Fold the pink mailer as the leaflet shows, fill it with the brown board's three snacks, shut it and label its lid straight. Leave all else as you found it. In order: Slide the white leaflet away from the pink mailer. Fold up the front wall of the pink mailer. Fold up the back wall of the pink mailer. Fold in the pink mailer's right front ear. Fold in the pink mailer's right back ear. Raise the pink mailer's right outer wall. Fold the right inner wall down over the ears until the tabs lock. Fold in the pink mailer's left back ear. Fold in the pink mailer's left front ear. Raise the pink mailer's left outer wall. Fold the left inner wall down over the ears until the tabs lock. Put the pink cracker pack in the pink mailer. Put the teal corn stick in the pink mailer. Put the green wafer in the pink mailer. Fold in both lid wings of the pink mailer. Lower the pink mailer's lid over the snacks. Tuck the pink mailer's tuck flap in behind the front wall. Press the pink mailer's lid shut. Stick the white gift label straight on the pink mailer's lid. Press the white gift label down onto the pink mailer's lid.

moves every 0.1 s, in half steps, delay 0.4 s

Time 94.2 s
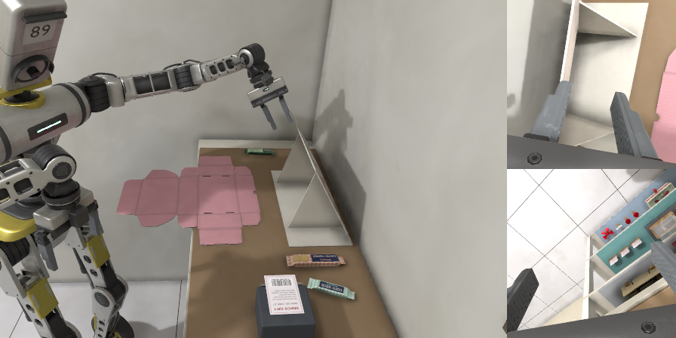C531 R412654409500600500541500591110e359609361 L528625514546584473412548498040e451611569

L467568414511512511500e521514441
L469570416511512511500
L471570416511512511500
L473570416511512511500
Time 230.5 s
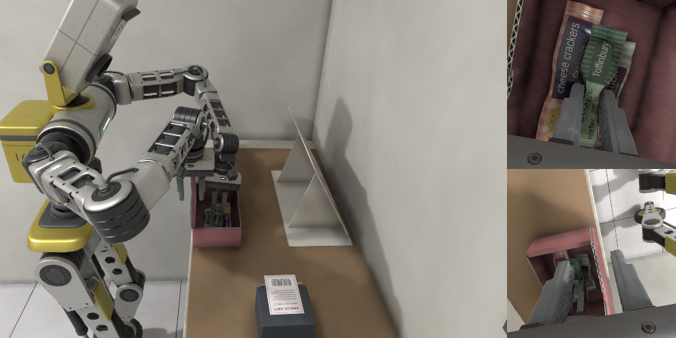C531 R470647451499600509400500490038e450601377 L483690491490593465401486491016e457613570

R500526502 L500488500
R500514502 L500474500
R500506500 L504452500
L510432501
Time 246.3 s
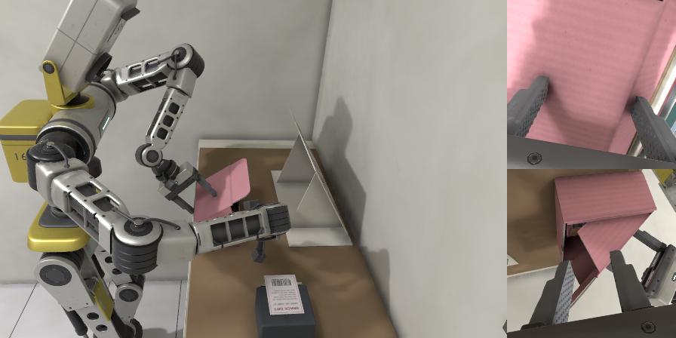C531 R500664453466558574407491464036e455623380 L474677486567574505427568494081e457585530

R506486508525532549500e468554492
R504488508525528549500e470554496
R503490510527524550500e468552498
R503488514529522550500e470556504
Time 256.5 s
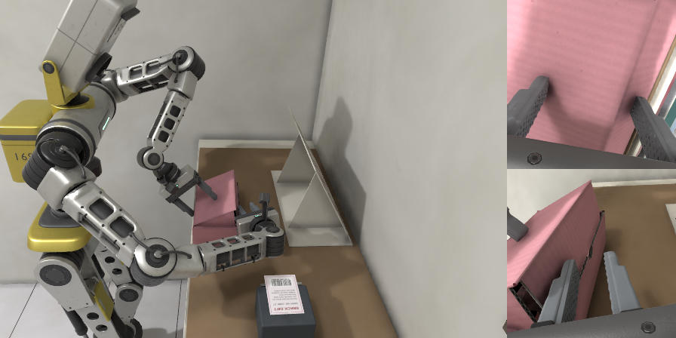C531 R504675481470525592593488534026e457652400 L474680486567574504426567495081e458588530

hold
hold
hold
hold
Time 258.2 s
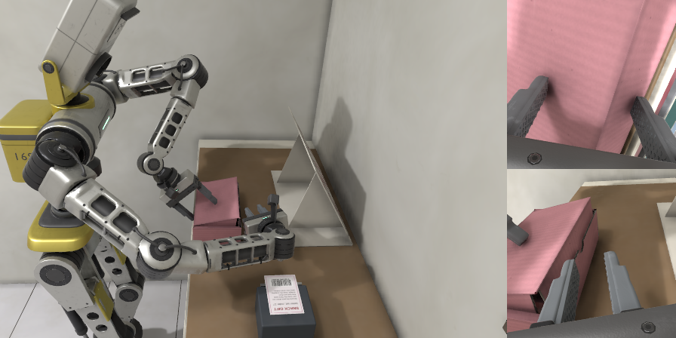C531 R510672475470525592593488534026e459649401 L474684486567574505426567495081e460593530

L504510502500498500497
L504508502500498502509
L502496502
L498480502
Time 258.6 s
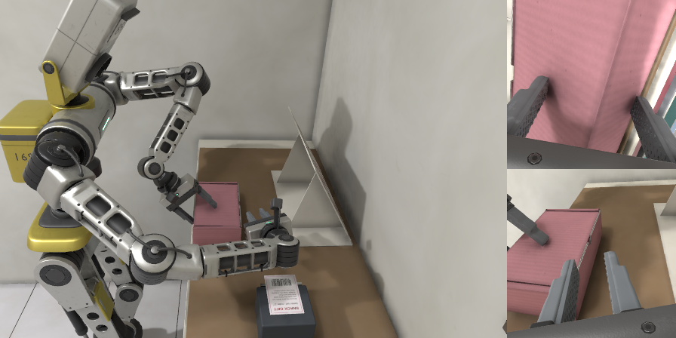C531 R510667464470525592594488533026e458645394 L474688486567574505426567495081e462599532

L488458499500500500500
L480444497
L480436497
L484438499
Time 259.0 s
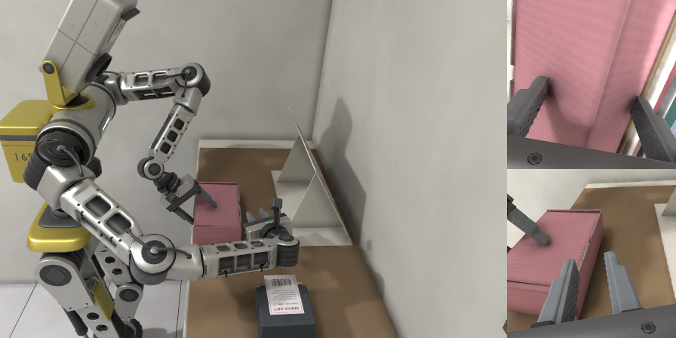C531 R510667464470525592593488534026e458645395 L474687486567574505426567494080e462599532

L490462499
L496488500
hold
hold
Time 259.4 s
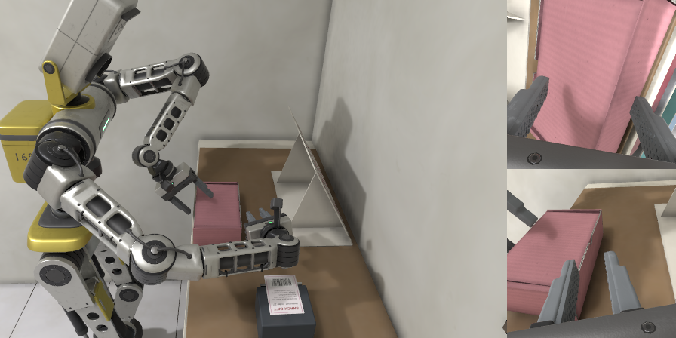C531 R510667464470525592593488534026e458645395 L471676486567574505426567494080e460592535

hold
hold
R498500500 L502502500
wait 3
R507496482483492479512 L503456526508508504500e482456539
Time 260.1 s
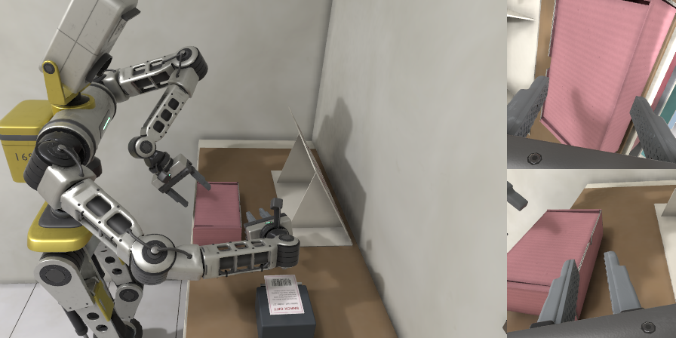C531 R510667464470525592593488534026e458645395 L469671486567574505426567494080e459588536

R516490465464484460500 L505412550514516507500e461422584
R516488459455478453500 L503396562516520507500e446420607
R516496459453474453500 L500398564518522509500e434434610
R519498455452468455500 L500398564520522509500
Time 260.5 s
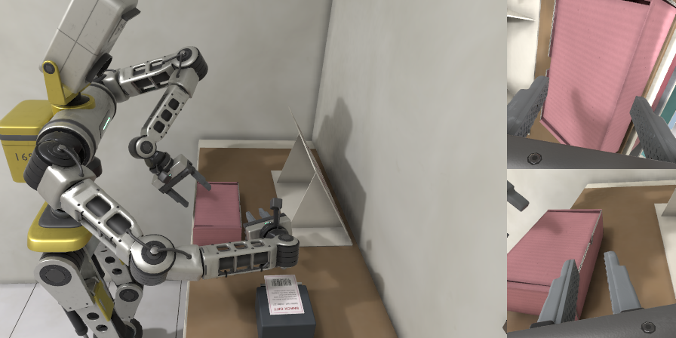C531 R510667464470527591593487534027e458645394 L469671487566575505425567496080e459589536

R519496453450466457500 L498400564520522509500
R519496453450464461500 L496402568520524509500
R519498451450462465500 L492404572518524509500
R521500449450460469500 L484410575516520507500
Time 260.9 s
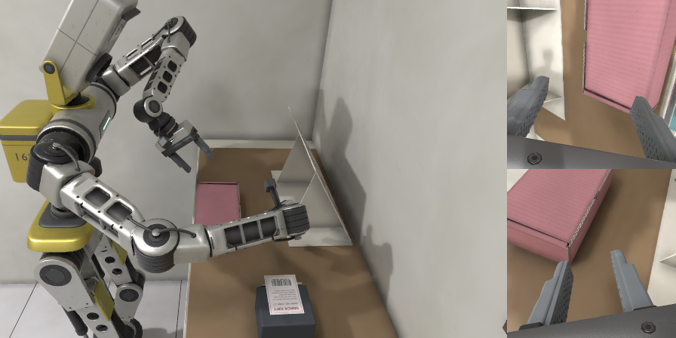C531 R514665455472565570577472557038e461634392 L470648500563578505423561515080e448572557

R521500449449458473500 L478420571514516505500
R519504447447456477500 L485452545510510503500
R519506447445456481500e509468517 L495484516504504502500
R521510447445456485500 L502500500e494494498
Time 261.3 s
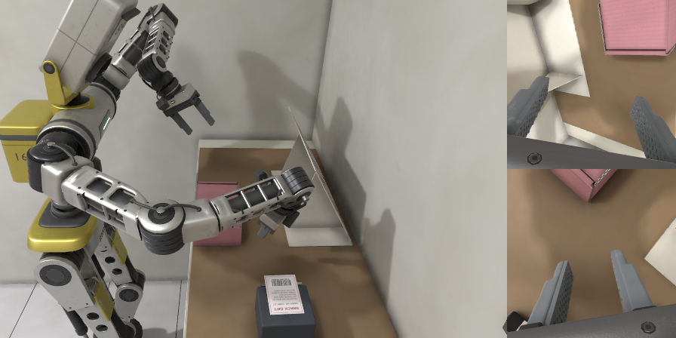C531 R518665444479592532550481585038e465623395 L469626515558581504423553536080e430568581

R519514449445456489500 Le496492496
R517520449446460493500
R515526453452466497500
R510518470470480498500
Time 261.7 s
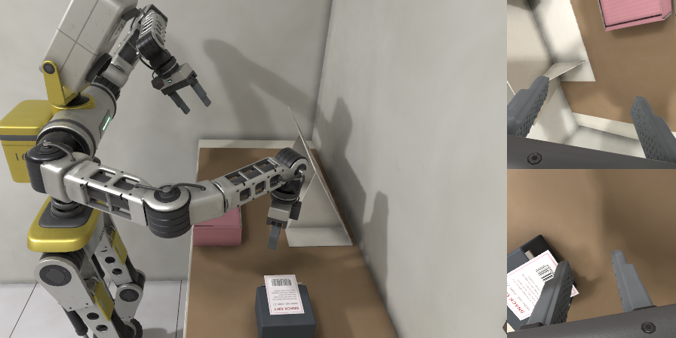C531 R523666432492599488518513598038e467616398 L466618523557582504425550544080e420571592

R503506490
hold
hold
R501512490
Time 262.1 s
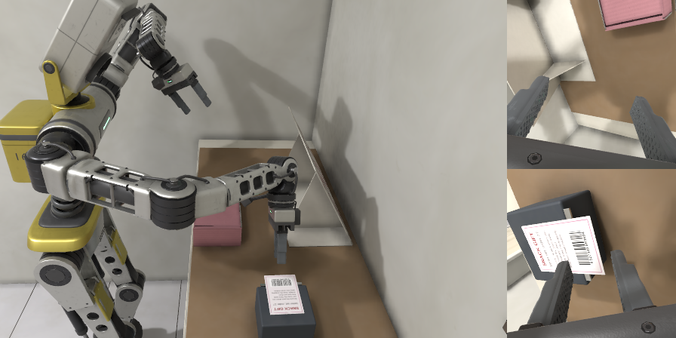C531 R526670422504587452492548587038e468615402 L466618523557582505425550544080e420570591

R501522480
R501526478
R501526484
R501526484
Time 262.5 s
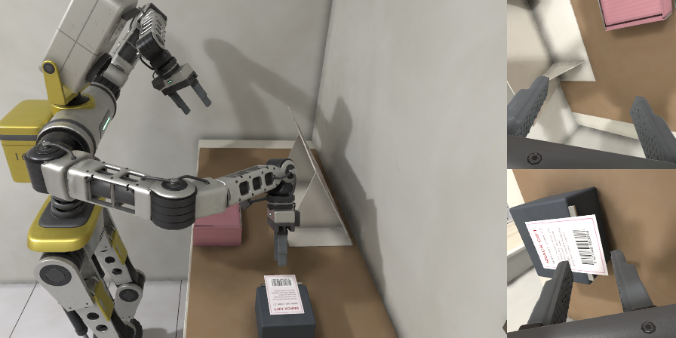C531 R526670421505587450492550586038e469615402 L466618523557582505425550544080e420570591

R501526484
R503522488
R500512494
R500502498
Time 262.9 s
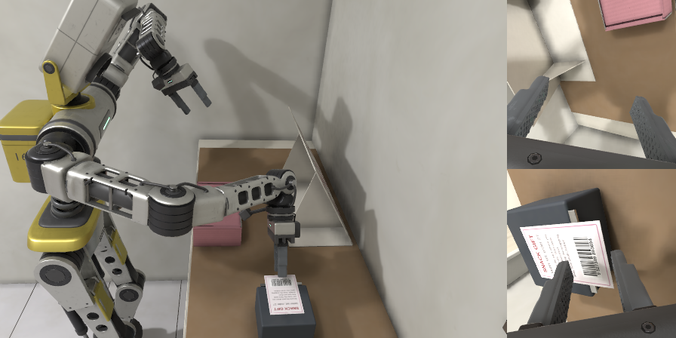C531 R526676417505587450492550586038e468617400 L466618523557582505425550544080e420570591

R500492498
R500482498
R500478496
R500486496
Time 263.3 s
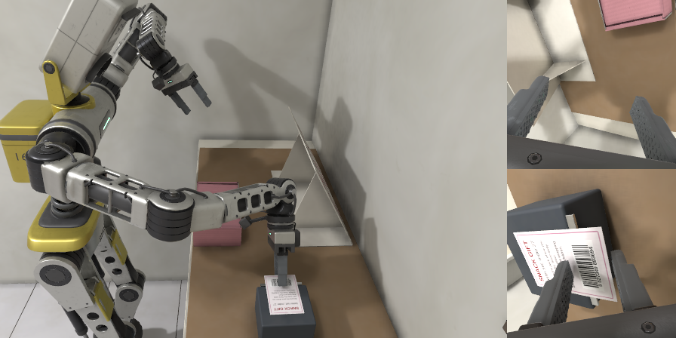C531 R527680415505587450492550586038e467620399 L466618523557582505425550544080e420570591

hold
R500500500
hold
R500500500500502500462
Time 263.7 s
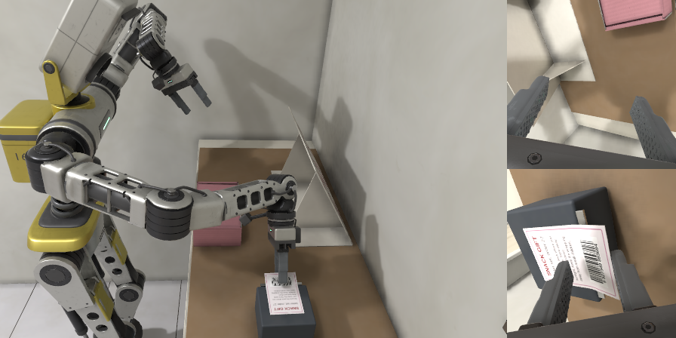C531 R527676414505587450492550586038e467618398 L466618523557582505425550544080e420570591

hold
R500500500
hold
R500514492500500502500
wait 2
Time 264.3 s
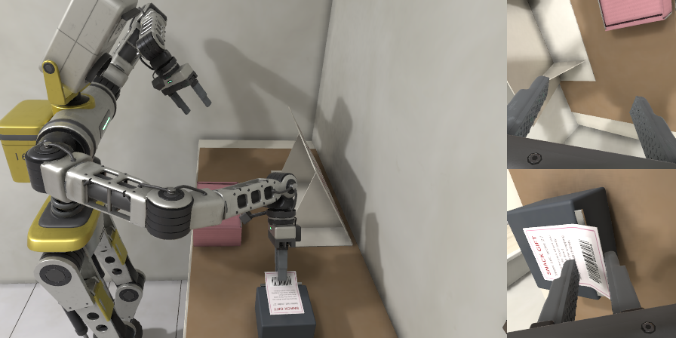C531 R527676416505587451492549587011e467618399 L466618523557582505425550544080e420570591

R500512498
R500502494
R501480486
R501454478
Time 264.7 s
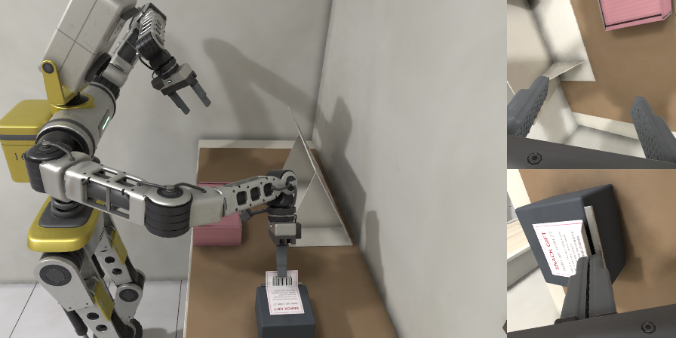C531 R527674414506586449492552585000e467617399 L466618523557582505425550544080e420570591

R502428470e493460484
R502420466
R503448476
R500484492
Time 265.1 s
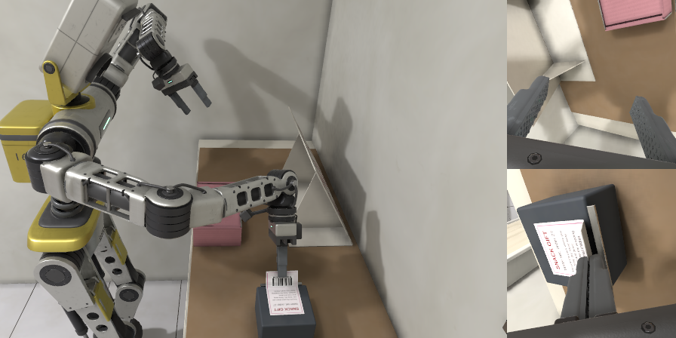C531 R527672413505586449492551586000e467616397 L466618523557582505425550544080e420570591

hold
hold
R480482541506518498500
R457466582510534497500e510472529
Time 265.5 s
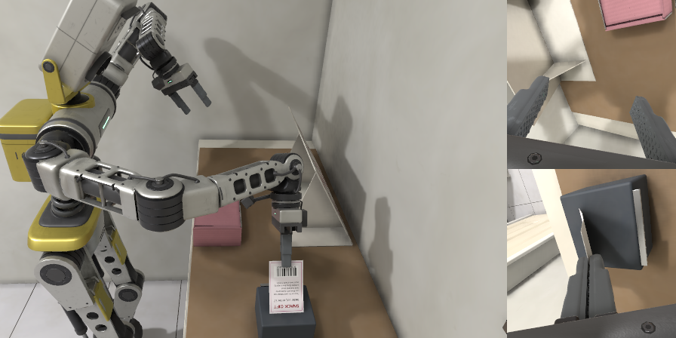C531 R527658407505587450492550586000e465609394 L466618523557582505425550544080e420570591

R446462599512546497500e510454537
R444464599512554497500e510450543
R444468599510558499500e507448548
R444472599510558499500e503446548
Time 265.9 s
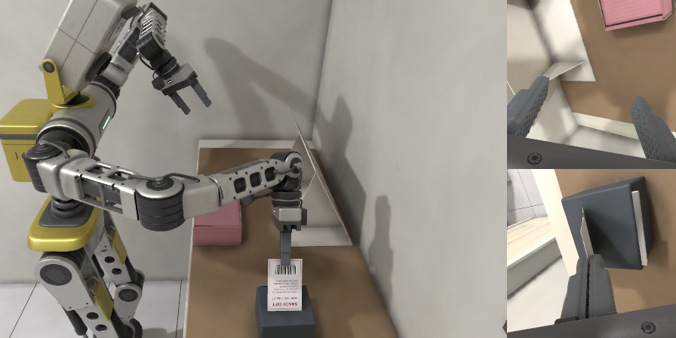C531 R526656410503587452497548587000e465609395 L466618523557582505425550544080e420570591

R442476601508558500500e501448550
R440480603506560502500e499454552
R440486603504560504500e501472550
R440492603502560506500e504490544
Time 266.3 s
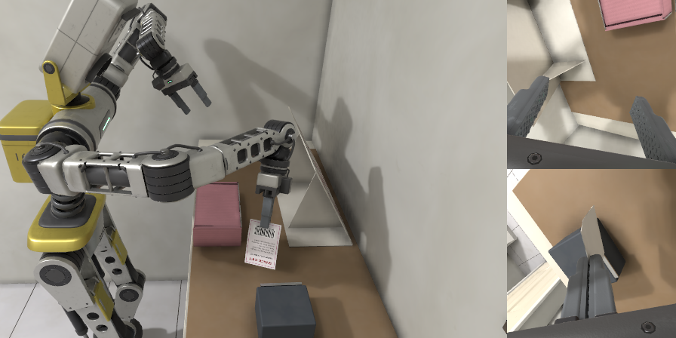C531 R514648431488591461531541586000e467598404 L466618523557582505425550544080e420570591

R438500601500558508500e506500542
R438508601498558508500e506506538
R438518599495558510500e508510538
R439528597495556512500e508514538
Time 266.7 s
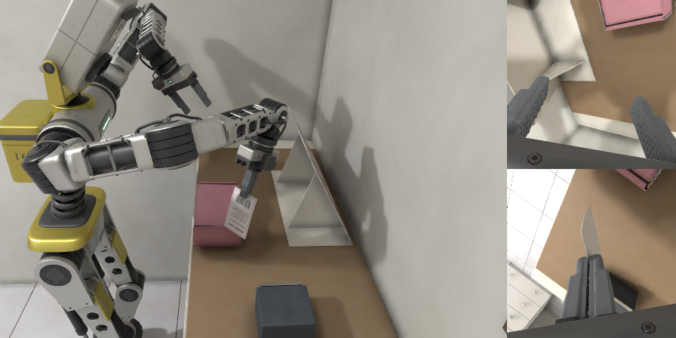C531 R501644454473592473565538565000e467589415 L466618523557582505425550544080e420570591

R439544589495546512500e510524537
R446550577496532508500e510534531
R467534546498518504500
hold
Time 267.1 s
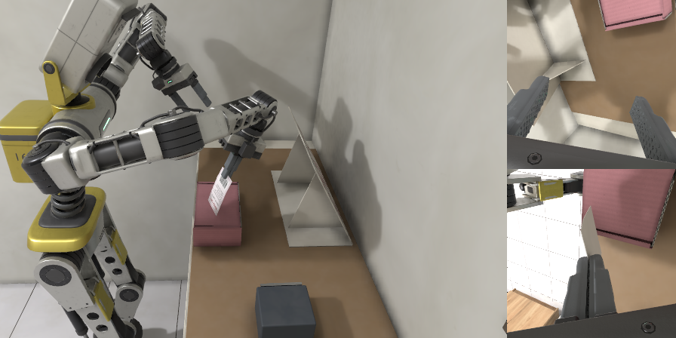C531 R488645476458590487584544531000e469589424 L466618523557582505425550544080e420570591

R500500500
hold
R502502500
R508510498
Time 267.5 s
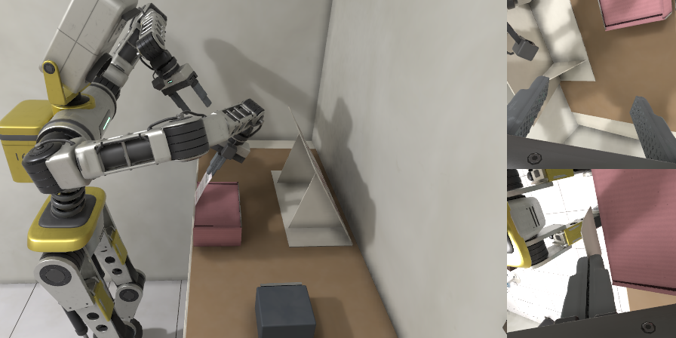C531 R477654492451587495586550507000e471595431 L466618523557582505425550544080e420570591

R514518499500502500500
R514520499
R514518501
R516518501
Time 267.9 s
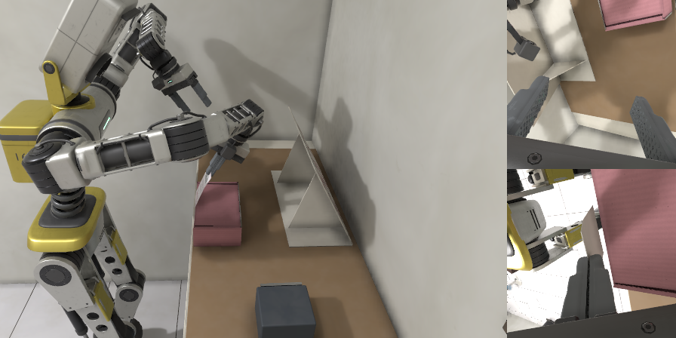C531 R477654492451587496587550507000e471595431 L466618523557582505425550544080e420570591

R520518501
R524520501
R526522501
R528528502
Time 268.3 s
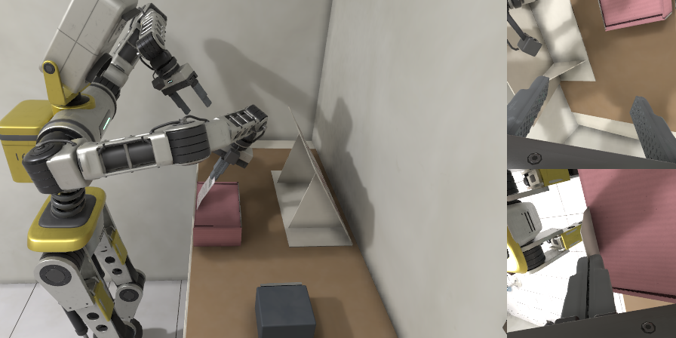C531 R480658492450587496586550506000e472598432 L466618523557582505425550544080e420570591

R528532504
R524536503
R520536501
R514534501
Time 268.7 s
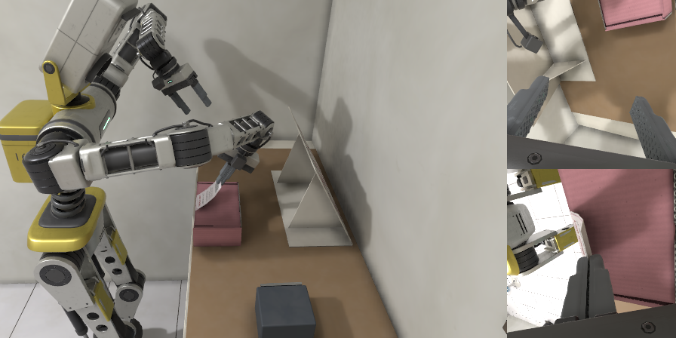C531 R485663492450587496586550506000e472602435 L466618523557582505425550544080e420570591

R508528500
R504516500
hold
hold
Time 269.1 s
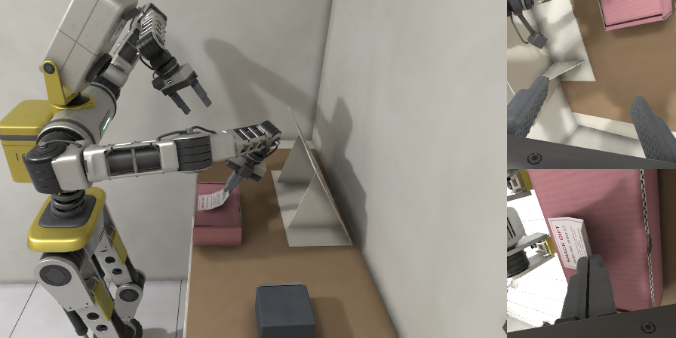C531 R490670493450587496586550506000e472608440 L466618523557582505425550544080e420570591

hold
R500500500500500500524
hold
hold
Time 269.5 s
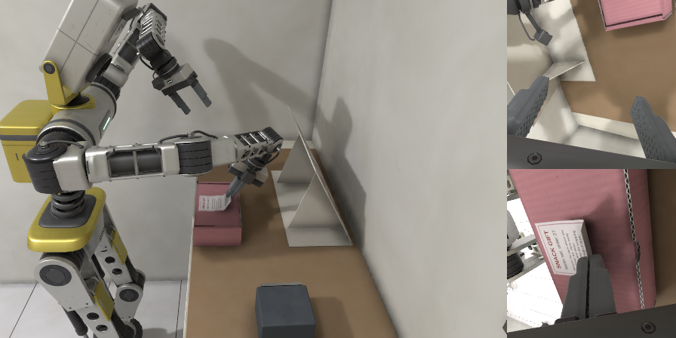C531 R491674493450587496586550506000e472611441 L466618523557582505425550544080e420570591

hold
R494502502501500490500e499476484
R486504501502502472500
R482506501504502456500
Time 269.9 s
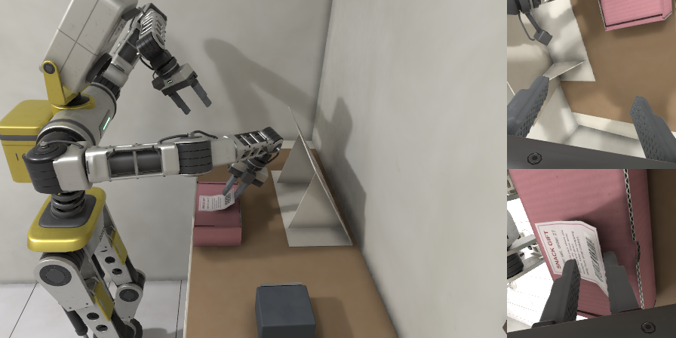C531 R491674493450587496587550507024e472611441 L466618523557582505425550544080e420570591

R494514502505500444500
R504520502505500438500
R510518503505500438500
R508514502505500450500
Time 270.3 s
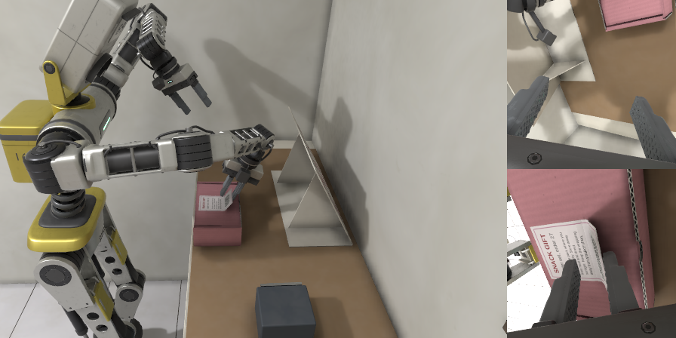C531 R489675493463593497593537506024e473606437 L466618523557582505425550544080e420570591

R504514502503500474500e491474512
R502514500e497492512
R500510500
hold
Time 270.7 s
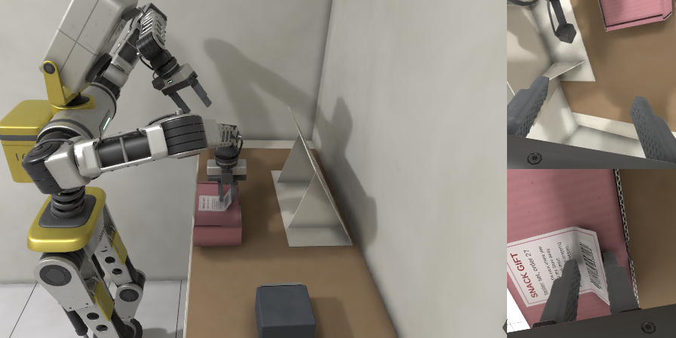C531 R490678493508600501599492507024e470593430 L466618523557582505425550544080e420570591

hold
R508504500498500502536
R516504501
R522506501500500500500
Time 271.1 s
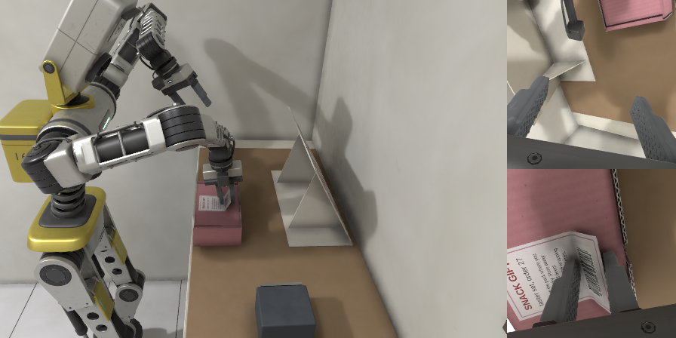C531 R491680493515599502599485507024e469589432 L466618523557582505425550544080e420570591

R514510499
R514510499
hold
hold
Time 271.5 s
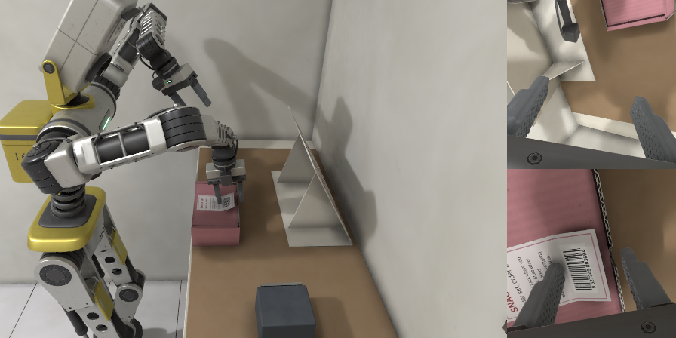C531 R493680493514599501599486507060e469590432 L466618523557582505425550544080e420570591

R510506499
R510492499
R510478499
R504478500
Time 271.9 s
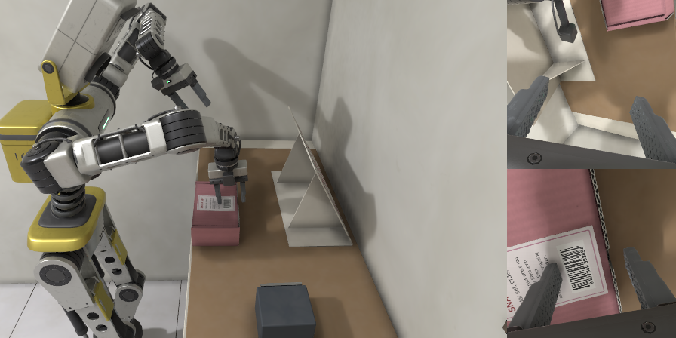C531 R494680494512599501599488507061e470591432 L466618523557582505425550544080e420570591

hold
hold
hold
R487504509499498510464
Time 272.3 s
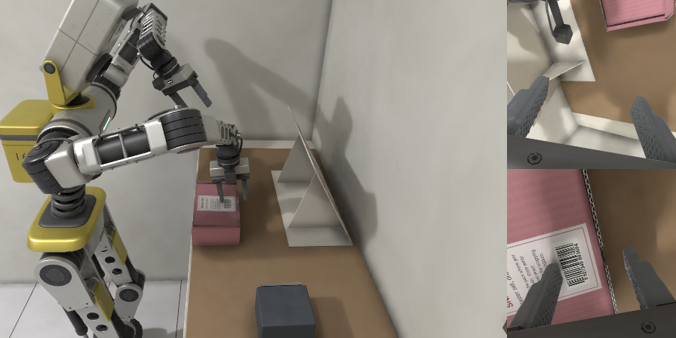C531 R495677493514599501599486507060e469590431 L466618523557582505425550544080e420570591

R475508519499498518500
R471510522497498522500
R475510521497498522500
R483518513
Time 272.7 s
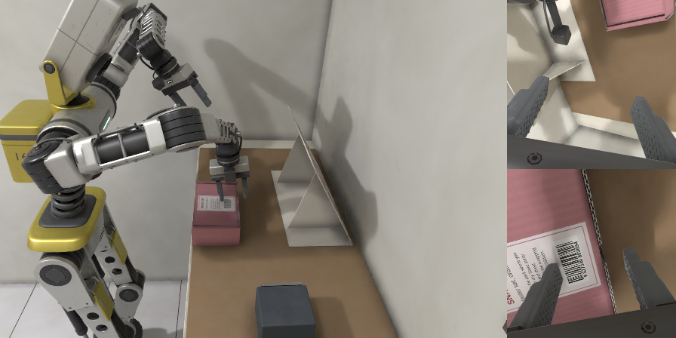C531 R495676493513599501599487507060e469589431 L466618523557582505425550544080e420570591

R494526504
R500518500
R502504500
R500494500
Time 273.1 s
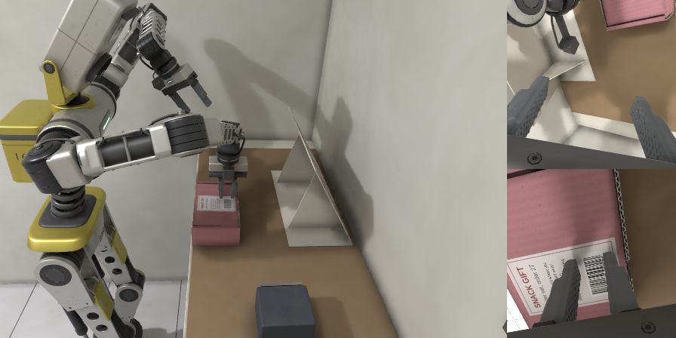C531 R489679498498600500600502509024e471595435 L466618523557582505425550544080e420570591

R502486494e496486494
R504486464e496480468
R506496436e497484444
R505510450e500498458
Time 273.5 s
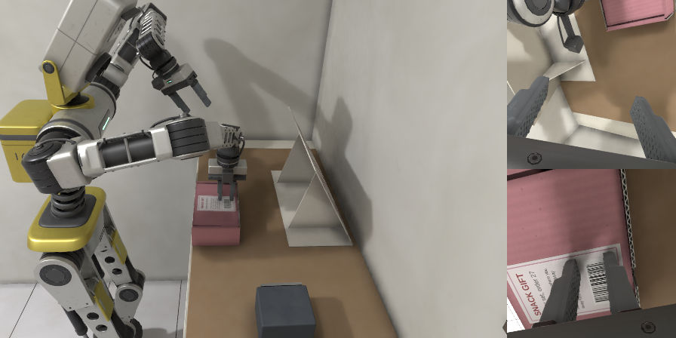C531 R489681498497600500600503509024e471597435 L466618523557582505425550544080e420570591

R501520482500500502500e503508488
R500514500
R500504502
R500494502
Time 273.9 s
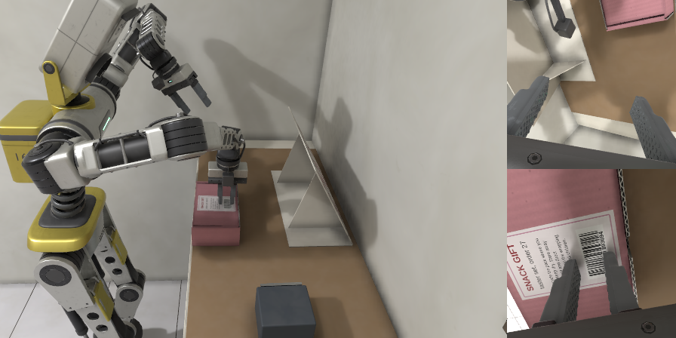C531 R490679489498600500600502508024e470594429 L466618523557582505425550544080e420570591

R492486502
R448486497
R410494493
R432506492
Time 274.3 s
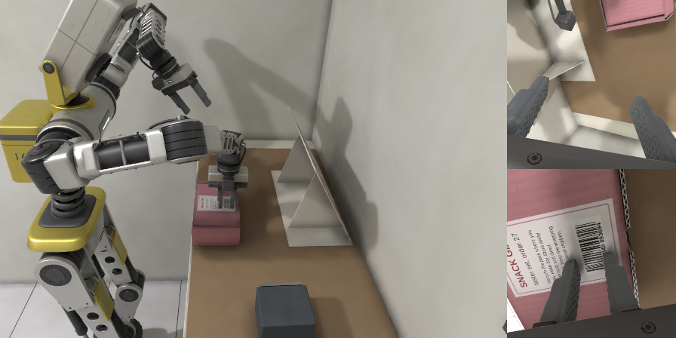C531 R490681488497600500600503509024e471594427 L466618523557582505425550544080e420570591

R476516497
R498516500
R502504502
R502496500
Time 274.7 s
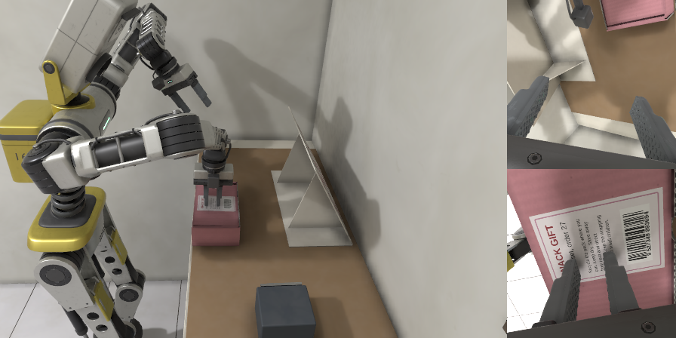C531 R477679488497600500600503509024e469590425 L466618523557582505425550544080e420570591

R500486506e496488506
R498486538e498492534
R494498566e501504558
R495512550e503514546
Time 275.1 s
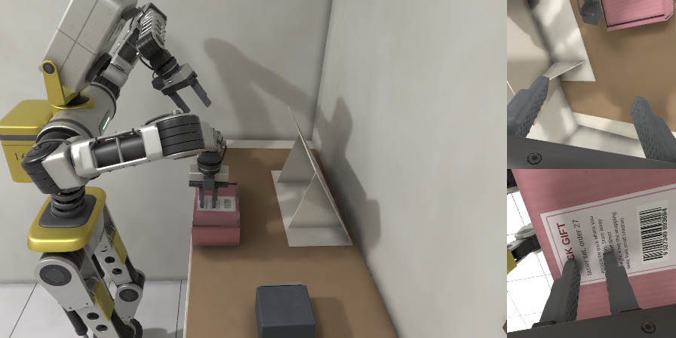C531 R476680487497600500600503509024e469590425 L466618523557582505425550544080e420570591

R499518516
R502512500
R500504498
R500496498
